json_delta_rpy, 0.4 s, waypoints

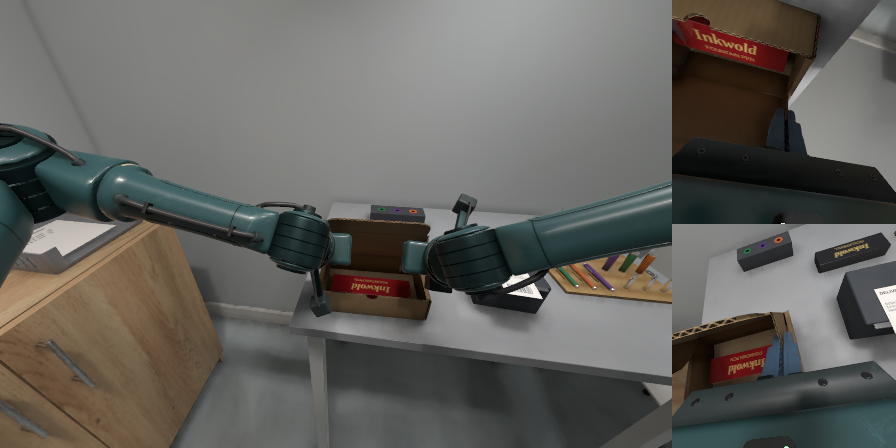R 501 -101 111, 75 0 -66, -2 -100 -3, 3. L 501 91 115, 75 1 -66, -3 100 -2, 3. Base. Camera 118 13 418, 84 12 -52, 15 -99 0

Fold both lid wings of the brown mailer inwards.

{"right": {"position": {"x": -12.2, "y": 0.2, "z": -22.0}, "rotation": {"roll": 0.6, "pitch": -15.2, "yaw": -0.7}, "grip": 0.03}, "left": {"position": {"x": -12.5, "y": 2.2, "z": -26.0}, "rotation": {"roll": -0.6, "pitch": -14.7, "yaw": 0.6}, "grip": 0.03}, "base": {"forward": 0.1, "left": -0.3, "turn_left": 0.0}}
